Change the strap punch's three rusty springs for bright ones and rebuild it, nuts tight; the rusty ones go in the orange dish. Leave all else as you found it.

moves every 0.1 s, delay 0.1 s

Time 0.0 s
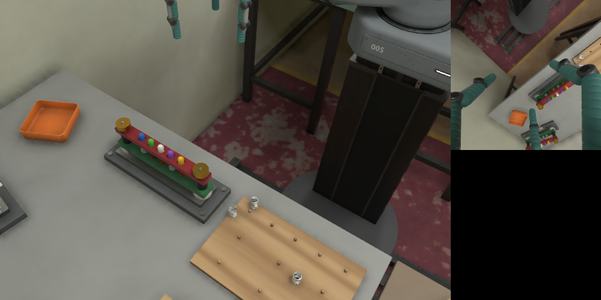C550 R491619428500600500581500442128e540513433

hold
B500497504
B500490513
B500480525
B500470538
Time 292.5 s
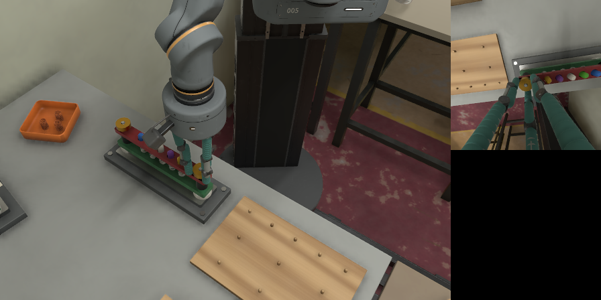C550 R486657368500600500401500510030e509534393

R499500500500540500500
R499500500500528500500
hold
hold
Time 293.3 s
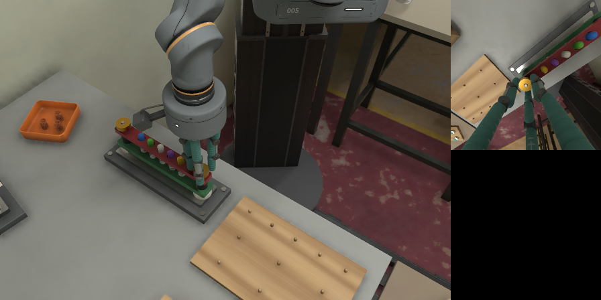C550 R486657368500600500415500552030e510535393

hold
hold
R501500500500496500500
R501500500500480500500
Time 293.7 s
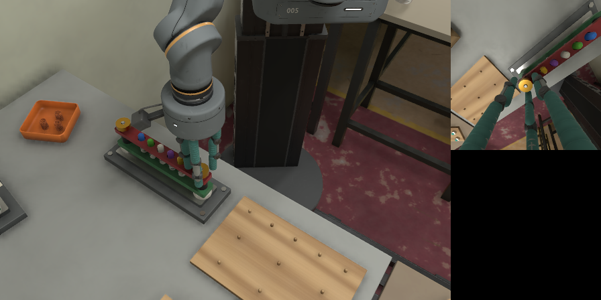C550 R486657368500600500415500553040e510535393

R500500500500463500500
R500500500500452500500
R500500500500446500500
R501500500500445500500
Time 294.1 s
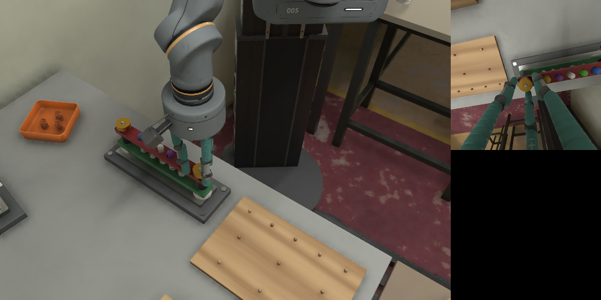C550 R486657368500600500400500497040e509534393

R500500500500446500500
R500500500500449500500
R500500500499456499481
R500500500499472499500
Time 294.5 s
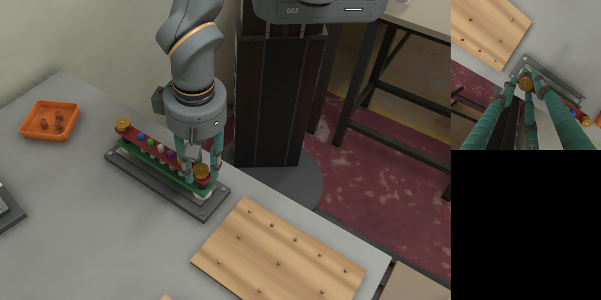C550 R486657368500600500432500427040e508533392

R500500501500488500500
hold
R500500500500499500500
hold
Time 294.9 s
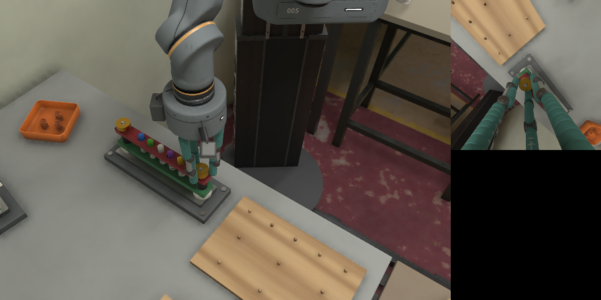C550 R486657368500600500446500416031e507533392

hold
hold
hold
R499500500500516500500
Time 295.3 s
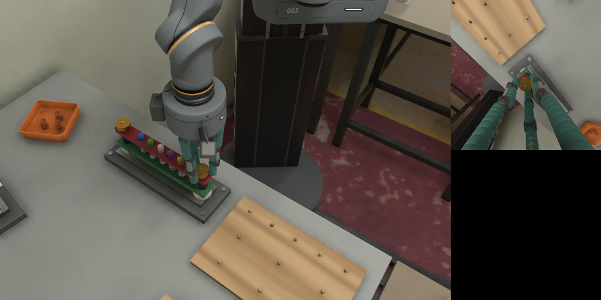C550 R486657368500600500447500415030e507533392

R499500500500531500500
R499500500500539500500
R499500500500536500500
R499500500500525500500
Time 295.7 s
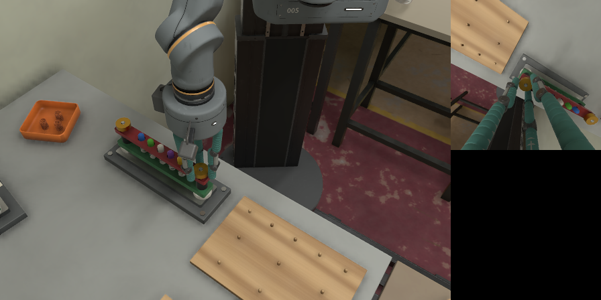C550 R486657368500600500418500443031e508533393

hold
hold
hold
R500500500500501500514
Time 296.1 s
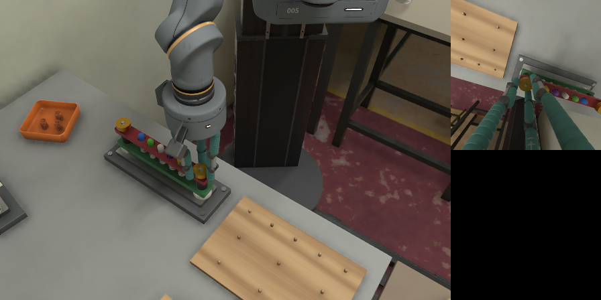C550 R486657368500600500410500456030e508534393

hold
hold
R500500500
hold
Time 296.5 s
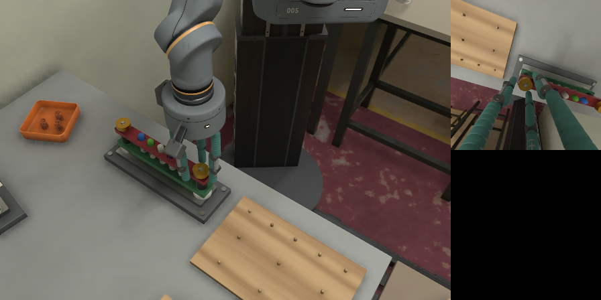C550 R486657368500600500410500457045e508534393

hold
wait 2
R500492500
R500482500
R501470501
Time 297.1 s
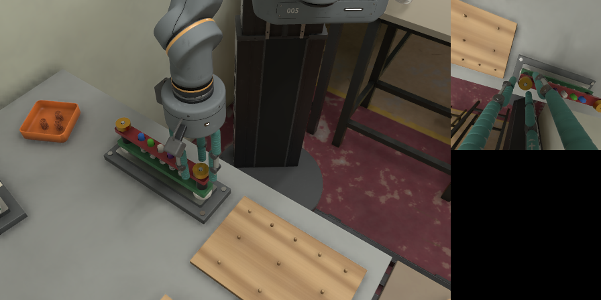C550 R486655368500600500410500457045e508533393

R501460501500500500540
R500456500500500500540
R500458500501500499540
R500467500501500499540
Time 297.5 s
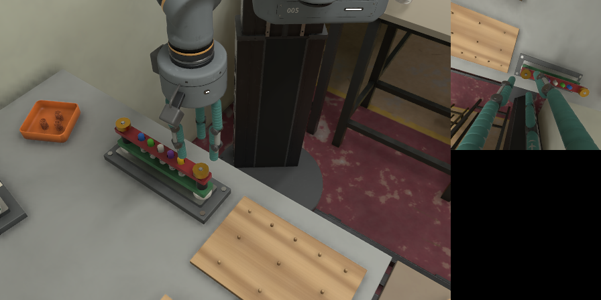C550 R486637368499600499410499457053e514524401

R500479500
R500490500
hold
hold
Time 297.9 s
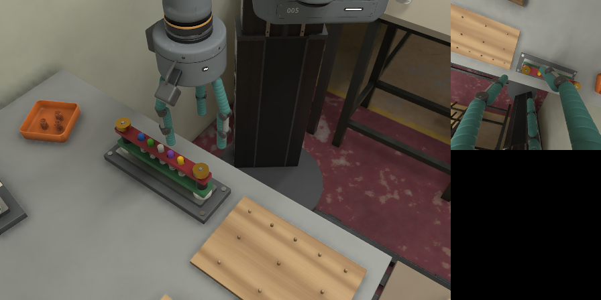C550 R486629368500600500410500457083e518521405

hold
R500507500500491500460
R500514500500479500460
R499522499500466500460
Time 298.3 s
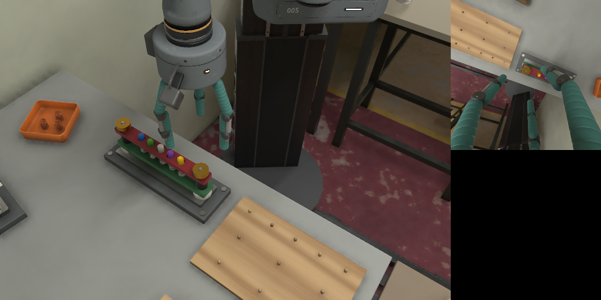C550 R486630368500600500412500452089e517521404

R499528499499457500461
R500532500499453500500
R500530500499454500500
R501523500500463500500
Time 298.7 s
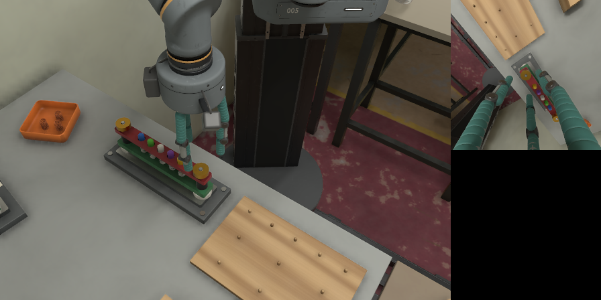C550 R486642368500600500455500411062e512525399

R500516500500475500500
R500508500499487500500
hold
hold
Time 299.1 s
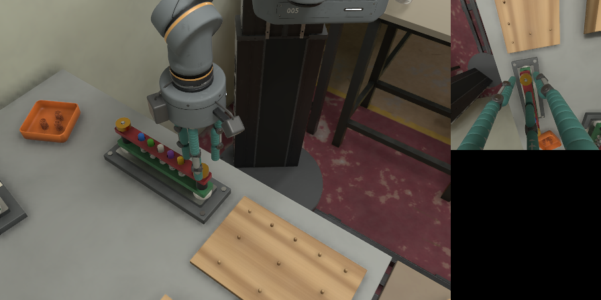C550 R486650368500600500495500400047e508528395

R500505500
R500510500
R500512500
R500510500
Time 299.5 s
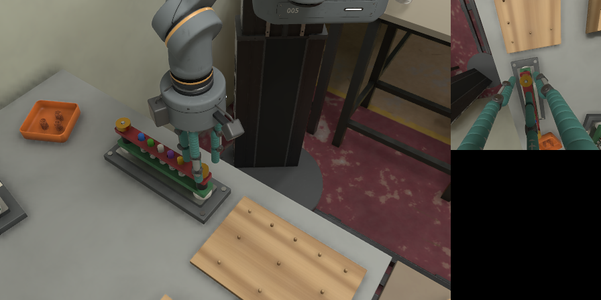C550 R486653368500600500495500400047e507529395

R500509501
R500508500
R500506500
hold
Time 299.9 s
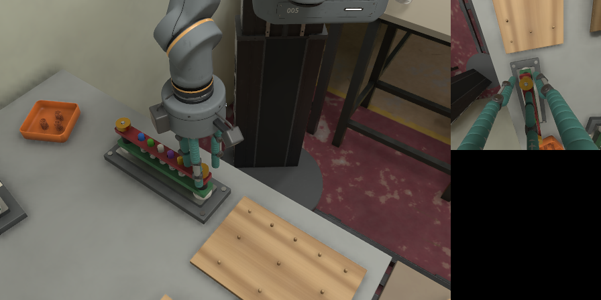C550 R486657368500600500494500400047e506532393

R500501500
R500500500500500501474
hold
hold
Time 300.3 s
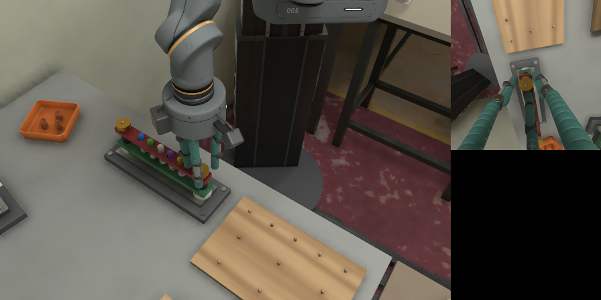C550 R486657368500600500494500400045e506532392

hold
hold
hold
hold
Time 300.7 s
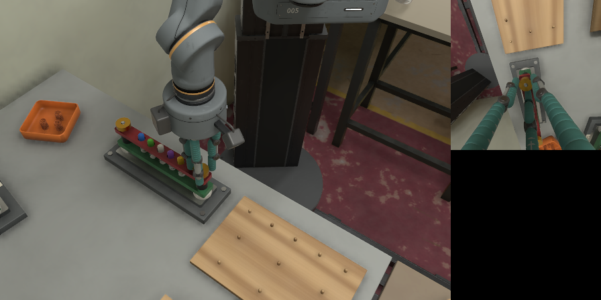C550 R486657368500600500494500400031e506532392

hold
hold
hold
R500500500500517500500
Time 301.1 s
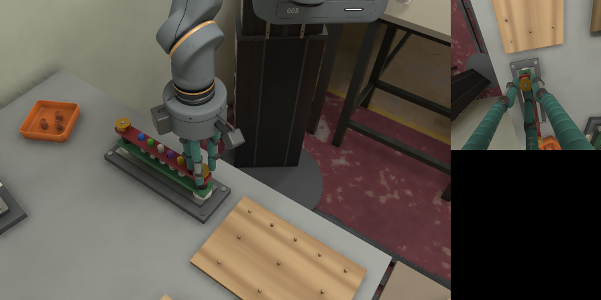C550 R486657368500600500494500400031e506532392

R500500500500533500500
R499500500500541499500
R500500500500538500500
R500500500500526500500
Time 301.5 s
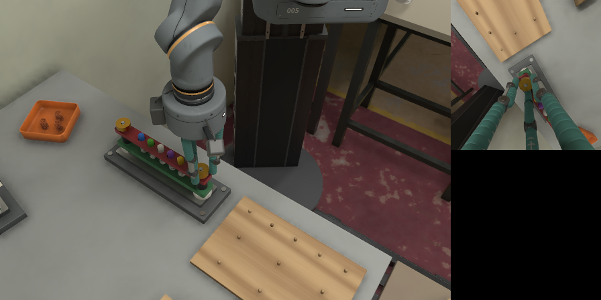C550 R486657368500600500454500411031e506533392

hold
hold
R500500500500505500514
hold
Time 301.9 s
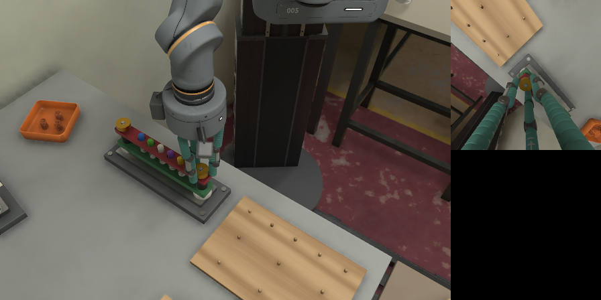C550 R486657368500600500442500418030e507533392

hold
R499500500
hold
hold
